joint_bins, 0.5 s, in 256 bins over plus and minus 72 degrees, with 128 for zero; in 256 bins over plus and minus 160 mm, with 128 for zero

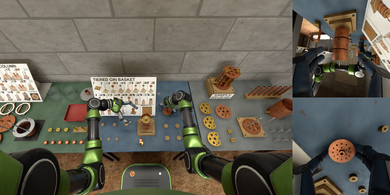R joints 0 8 80 37 -73 109, 541 -157 24, 0 -1 -100, -42 -91 1, 70, tips 0 -44 146, 12 43 147, -12 44 147. L joints 11 -1 94 66 -78 167, 451 85 151, -29 -81 -51, 94 -33 -1, 85, tips 0 52 146, 12 -50 147, -12 -50 147. Torso joints 741. Base. Head 0 58. Camera 102 0 912, 53 0 -85, 0 -100 0

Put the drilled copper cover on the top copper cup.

128 128 127 128 128 128 125 128 132 128 128 124 128 128 124 128 128 128 128 128 128 128 172 128 128 128 128 128 128 128 128 128 128 128 128 128 128 128
